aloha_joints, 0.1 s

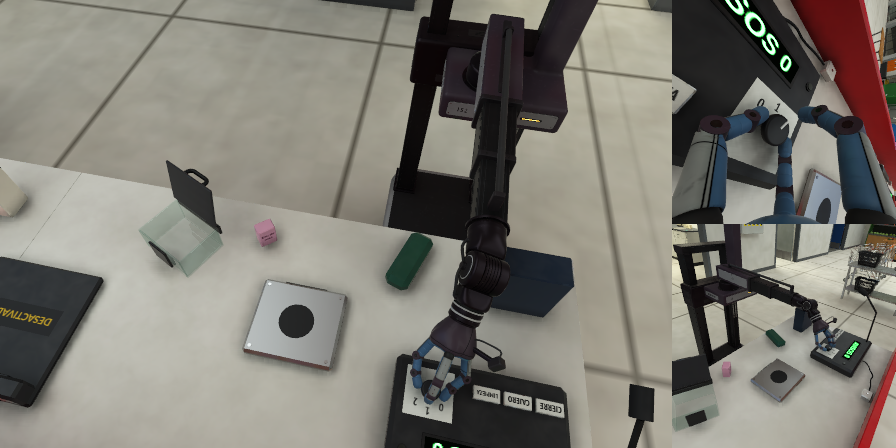R joints 2 154 139 -15 -42 80, 964 -81 82, 74 -20 -64, 8 -92 38, 40, tips 0 -28 147, 23 13 147, -24 16 147. Torso joints 660. Camera 1215 -217 952, -56 -12 -82, -21 98 0
[0.042, 0.154, 0.139, -0.261, -0.729, 1.392, 0.28, 0.000, -0.028, 0.147, 0.023, 0.013, 0.147, -0.024, 0.016, 0.147, 0.660]

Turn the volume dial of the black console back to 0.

[0.043, 0.155, 0.140, -0.259, -0.735, 1.389, 0.25, 0.000, -0.028, 0.147, 0.018, 0.010, 0.146, -0.025, 0.014, 0.147, 0.660]
